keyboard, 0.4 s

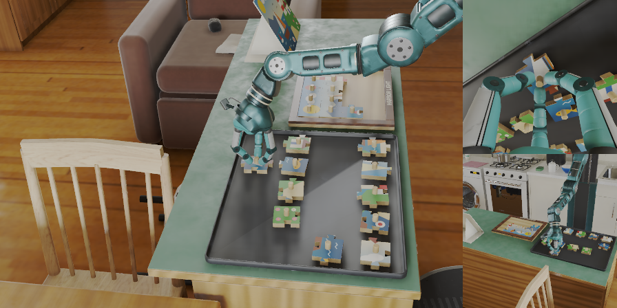R -2 847 1194, 0 100 0, 95 0 31, 17, tips 0 -17 152, 15 9 152, -14 8 152. Base. Camera 879, -4 57 82, 100 7 0

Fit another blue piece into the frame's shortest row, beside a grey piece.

> x9 thumb 0 4 -1 index -4 -2 -1 middle 4 -3 -2
